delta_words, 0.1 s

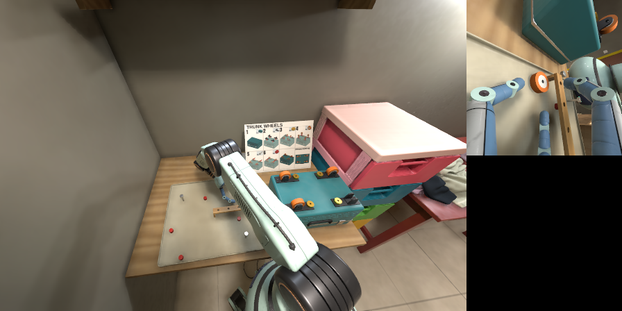R 29 704 448, 76 41 -50, -32 -43 -84, 72, tips 0 -44 147, 38 22 146, -39 22 147. Base. Camera 756, 0 69 72, 100 0 0

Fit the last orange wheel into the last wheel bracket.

R right 7 down 6 near 4 tipnear 1 ccw 1 tipleft 1 close 1t500499500i500500500m499501500 B500500500
